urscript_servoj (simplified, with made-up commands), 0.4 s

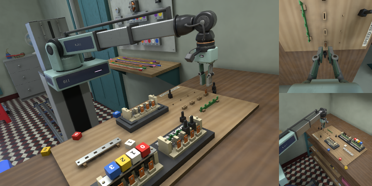R joints -21 93 173 173 0 -93 111, 800 290 75, 0 0 -100, -100 0 0, 16. Torso joints 569. Base. Camera 1196 -319 352, -76 53 -38, 62 77 -15
servoj([-0.3701, 1.6245, 0.173, 0.173, -0.0027, -1.6255, 1.9415])
rq_move(212)
set_torso([0.569])
set_base([0.000, 0.000, 0.0000])

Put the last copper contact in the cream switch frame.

servoj([-0.3709, 1.6052, 0.172, 0.172, -0.0013, -1.6054, 1.9420])
set_base([0.000, 0.000, -0.0001])
